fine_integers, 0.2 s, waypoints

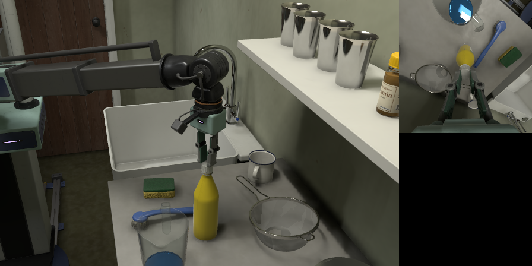R 649 664 242, 1 0 -100, -85 -53 -1, 17. Base. Camera 1453 413 770, -84 24 -48, 27 96 2
64865,66402,24151,-27418,15180,-86,1744,0,0,0

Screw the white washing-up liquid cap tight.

64865,66402,22751,-27435,15228,36,1722,-45,-3,1
